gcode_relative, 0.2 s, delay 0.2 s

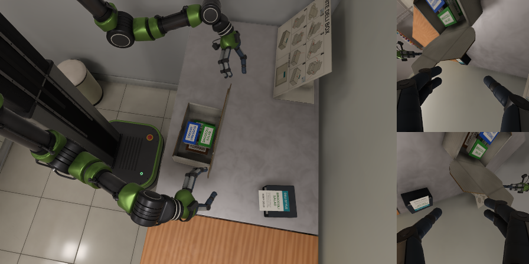R 619 -257 247, 49 71 -50, -51 70 49, 78, tips 0 -48 145, 12 47 146, -12 47 146. L 667 181 250, 33 -79 -51, 65 59 -49, 77, tips 0 48 146, 12 -46 146, -12 -47 147. Base. Camera 623 -377 1084, -7 33 -94, 99 15 -2

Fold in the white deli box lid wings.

T1 G91 G1 X-0.3 Y-0.6 Z0.0 A0.0 B0.0 C0.0 S78.2
T2 G91 G1 X-0.3 Y-0.6 Z0.3 A0.0 B-0.2 C0.0 S78.0
M100 (base) -1.5 -0.2 0.0
